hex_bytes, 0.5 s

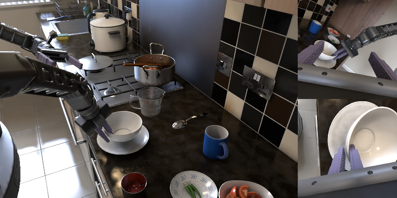R -148 578 680, 28 93 26, 68 -38 63, 13. L -322 387 881, 70 7 -71, -65 -36 -67, 110. Camera 1545, 0 53 85, 100 0 0

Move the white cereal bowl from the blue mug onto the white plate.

8067BD892800800800FFF8008047FD800800800000
